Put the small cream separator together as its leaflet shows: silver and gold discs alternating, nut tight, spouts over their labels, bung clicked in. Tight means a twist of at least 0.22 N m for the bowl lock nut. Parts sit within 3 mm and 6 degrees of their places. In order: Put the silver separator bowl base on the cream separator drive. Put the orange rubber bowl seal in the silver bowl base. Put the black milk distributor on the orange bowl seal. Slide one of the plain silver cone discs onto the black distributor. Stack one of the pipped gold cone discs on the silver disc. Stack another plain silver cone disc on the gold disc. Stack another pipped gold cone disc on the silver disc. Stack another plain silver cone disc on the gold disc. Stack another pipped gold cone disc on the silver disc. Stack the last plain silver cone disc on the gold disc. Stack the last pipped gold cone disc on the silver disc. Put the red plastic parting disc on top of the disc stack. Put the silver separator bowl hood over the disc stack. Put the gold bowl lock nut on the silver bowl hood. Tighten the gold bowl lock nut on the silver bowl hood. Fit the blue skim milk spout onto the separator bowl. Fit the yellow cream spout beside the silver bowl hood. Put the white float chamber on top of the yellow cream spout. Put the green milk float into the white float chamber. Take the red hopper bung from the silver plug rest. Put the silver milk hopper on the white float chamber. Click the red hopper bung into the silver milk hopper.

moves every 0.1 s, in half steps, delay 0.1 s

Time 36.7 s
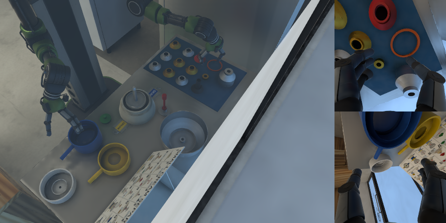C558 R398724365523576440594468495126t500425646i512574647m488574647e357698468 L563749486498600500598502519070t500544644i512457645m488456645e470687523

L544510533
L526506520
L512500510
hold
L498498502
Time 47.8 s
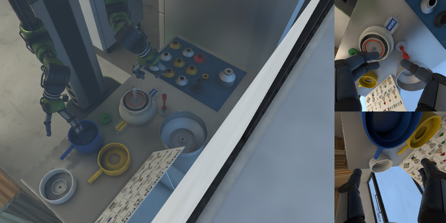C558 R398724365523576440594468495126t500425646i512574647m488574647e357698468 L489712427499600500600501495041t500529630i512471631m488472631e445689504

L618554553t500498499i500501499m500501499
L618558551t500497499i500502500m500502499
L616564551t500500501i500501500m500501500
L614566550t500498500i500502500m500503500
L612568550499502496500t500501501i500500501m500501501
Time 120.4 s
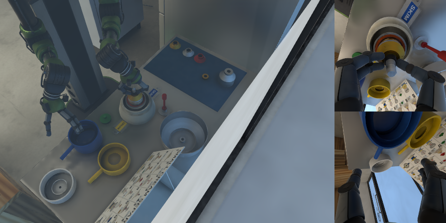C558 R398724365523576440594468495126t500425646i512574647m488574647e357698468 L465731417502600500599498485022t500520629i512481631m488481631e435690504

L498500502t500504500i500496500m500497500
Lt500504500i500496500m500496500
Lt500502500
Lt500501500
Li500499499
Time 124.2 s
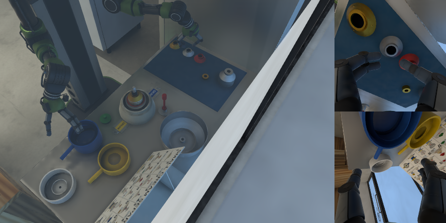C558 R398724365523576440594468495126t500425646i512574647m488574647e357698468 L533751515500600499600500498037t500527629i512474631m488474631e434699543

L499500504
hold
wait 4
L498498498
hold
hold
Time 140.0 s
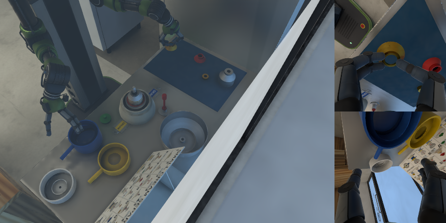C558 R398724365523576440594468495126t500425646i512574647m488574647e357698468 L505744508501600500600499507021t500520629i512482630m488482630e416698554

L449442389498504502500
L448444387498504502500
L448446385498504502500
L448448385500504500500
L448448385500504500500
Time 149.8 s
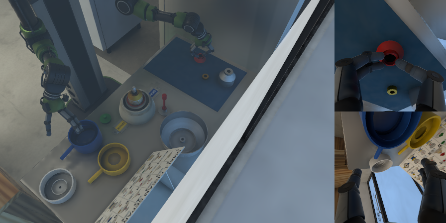C558 R398724365523576440594468495126t500425646i512574647m488574647e357698468 L549758503501600500600499498022t500519629i512480631m488480631e451696536

Lt500496499i500504499m500504499
hold
hold
L498496502t500497499
L498490500
L488472490
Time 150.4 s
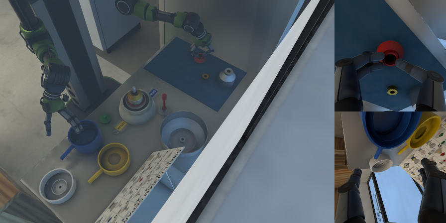C558 R398724365523576440594468495126t500425646i512574647m488574647e357698468 L549758503501600500600499498021t500519630i512481631m488481631e451696536

L473454474
L452438453
L434432436
L422432424
L417432419
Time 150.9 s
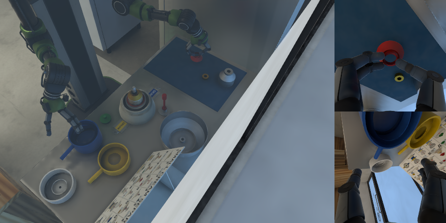C558 R398724365523576440594468495126t500425646i512574647m488574647e357698468 L540746493501600500600499498021t500519630i512481631m488481631e446697535

L415436417500502502500
L415438417
L415442415
L415444415
L414444413
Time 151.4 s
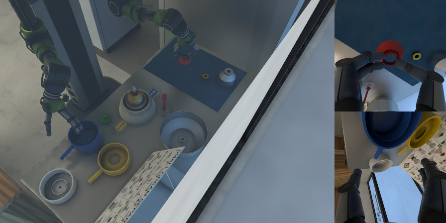C558 R398724365523576440595468495126t500425646i512574647m488574647e357698468 L521733475501600500600499497021t500519630i512481631m488481631e442698533

L412446413
L412448411
L410452414
L410452412
L410454412498502500500
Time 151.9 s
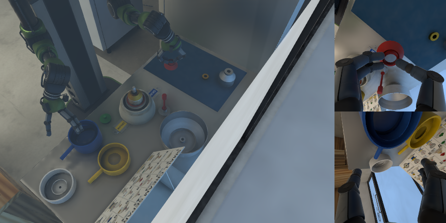C558 R398724365523576440595468495126t500425646i512574647m488574647e357698468 L503722455501600500600499497021t500519630i512481631m488481631e442696525

L410458412
L410460412
L410464410
L408466410
L410472412500502502500
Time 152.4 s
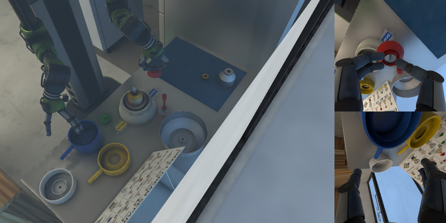C558 R398724365523576440594468495126t500425646i512574647m488574647e357698468 L484714436501600499600499496021t500519630i512481631m488481631e441693512

L413478415
L423486426
L435490438
L452494455
L466498469
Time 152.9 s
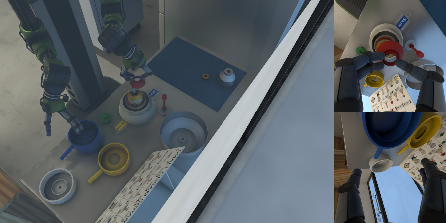C558 R398724365523576440594468495126t500425646i512574647m488574647e357698468 L468711420501600500600499496021t500519630i512481631m488481631e437688500

L481500483
hold
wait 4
L501498504
L501498506
hold
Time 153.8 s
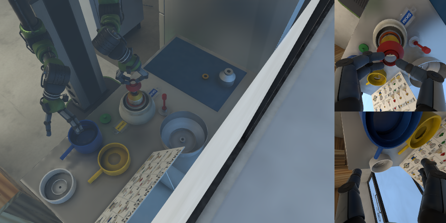C558 R398724365523576440594468495126t500425646i512574647m488574647e357698468 L465711417500600500600500496021t500519630i512481631m488481631e436687498

Lt500496498i500503499m500502499
hold
hold
L498522500502500498500
L496544499
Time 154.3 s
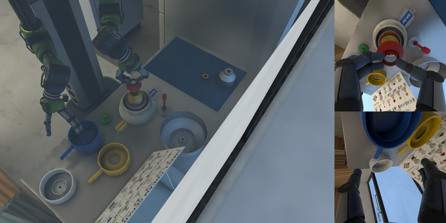C558 R398724365523576440594468495126t500425646i512574647m488574647e357698468 L466711418500600500600500496021t500519630i512481631m488481631e436687498

L496566501502500498500
L496568503
L498560502
L498546502t500497498i500502499
Lt500499500i500501500m500501500
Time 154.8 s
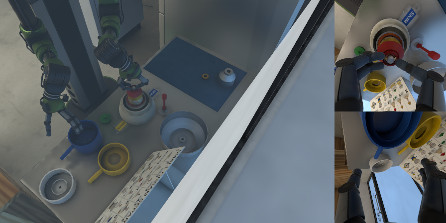C558 R398724365523576440594468495126t500425646i512574647m488574647e357698468 L465724417502600501600499496021t500519630i512481631m488481631e436688501

L499512504t500501500i500499500m500499500
Lt500502500i500498500m500498500
Lt500504500i500496500m500496500
L500498502t500505500i500496500m500496500
Li500497499
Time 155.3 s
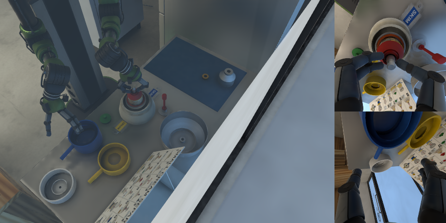C558 R398724365523576440594468495126t500425646i512574647m488574647e357698468 L465726417502600501600498496026t500522630i512478632m488479631e435689502

Li500499499m500498499
hold
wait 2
L500482502
L505462503t500504500i500496500m500496500
L520438511t500511503i500489503m500490503
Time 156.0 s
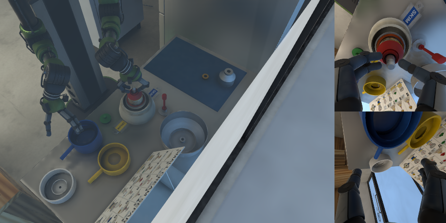C558 R398724365523576440594468495126t500425646i512574647m488574647e357698468 L465725417502600501600498496032t500525630i512476631m488476630e436688501

L542428519500502500500
L572438532t500507502i500493502
L598460540500504500500
L616486547
L622502550500504500500
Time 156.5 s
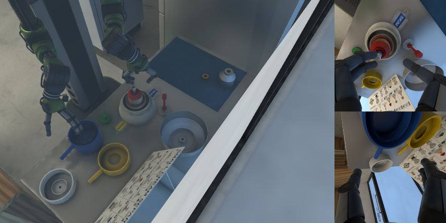C558 R398724365523576440594468495126t500425646i512574647m488574647e357698468 L478713422501600500600499494052t500535632i512466633m488467633e441688502

L622516550500504500500
L620522551
L620528549500504498500
L618530549500504498500
L618534549500504500500
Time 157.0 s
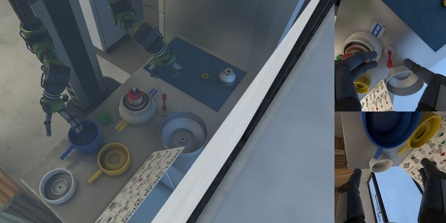C558 R398724365523576440594468495126t500425646i512574647m488574647e357698468 L504717432501600501600499491052t500535632i512466633m488466633e450689507

L618534549498504500500
L617534547498504500500
L617536547498504498500
L617536547500504498500
L616536549500504498500
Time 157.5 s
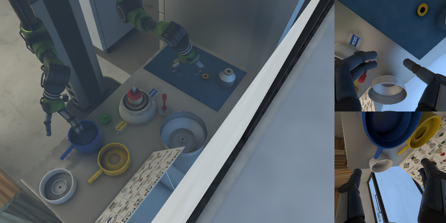C558 R398724365523576440594468495126t500425646i512574647m488574647e357698468 L530725442500600500599500488052t500535632i512466633m488466633e460687510

L616534547
L617534547498504500500
L617532547498504500500
L618528549498504498500
L616526547500504498500
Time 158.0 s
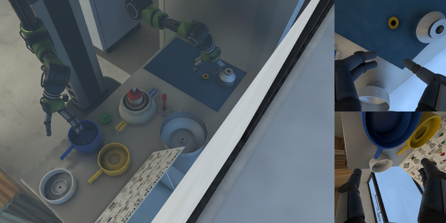C558 R398724365523576440594468495126t500425646i512574647m488574647e357698468 L556733452499600500599501485052t500535632i512466633m488466633e473681510

L611520544500504498500
L596514539
L581508533500504498500
L559504527
L542500519
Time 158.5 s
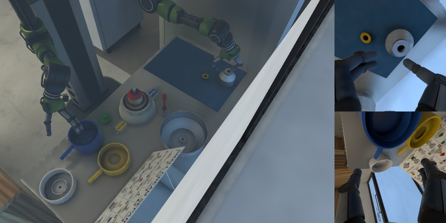C558 R398724365523576440594468495126t500425646i512574647m488574647e357698468 L577737461499600500598501482052t500535632i512466633m488466633e488670509

L522498510
hold
hold
hold
hold
hold
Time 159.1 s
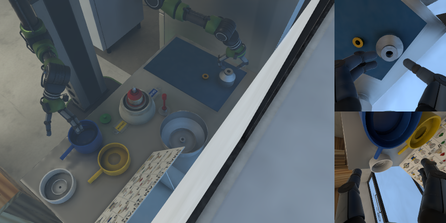C558 R398724365523576440594468495126t500425646i512574647m488574647e357698468 L582737462500600500598500482052t500535632i512466633m488466633e490668509

hold
hold
L496498499
hold
hold
L498498502
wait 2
L498520502
L498540502
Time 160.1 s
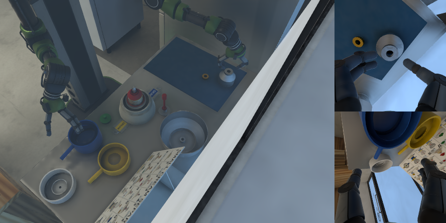C558 R398724365523576440594468495126t500425646i512574647m488574647e357698468 L581738462500600500598500482052t500535632i512466633m488466633e490668509

L498554502
L498550502
L496534503498500500500
hold
hold
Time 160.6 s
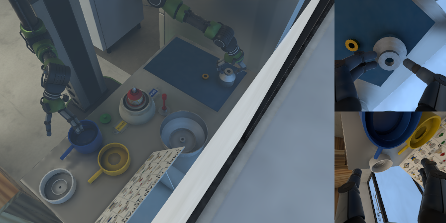C558 R398724365523576440595468495126t500425646i512574647m488574647e357698468 L582747462500600500598500482052t500535632i512466633m488466633e493664507

Lt500496497i500504497m500504497
Lt500495497i500505497
Lm500504498
Lt500496499i500503499m500503499
Lt500495500i500505500m500505500
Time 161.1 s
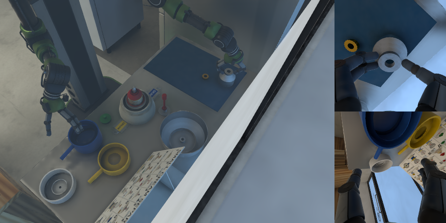C558 R398724365523576440594468495126t500425646i512574647m488574647e357698468 L581748462500600499598500482043t500530629i512471630m488471631e493665507

Lt500495500i500505500m500505500
Lt500498500i500500501m500501500
Lt500497499i500502499m500502499
Lt500496497i500503498m500503498
Lt500494497i500505498m500505498
hold
Lt500494498i500506499m500505499
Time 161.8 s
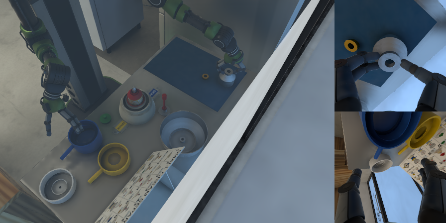C558 R398724365523576440594468495126t500425646i512574647m488574647e357698468 L581747462499600499598500482038t500527629i512472631m488473630e493665507

Lt500493498m500506499
Lt500493497i500506498
hold
Lt500492496i500507497m500507498
L494492499
L483480495
L459464485
L429448474
L401438464500502500500
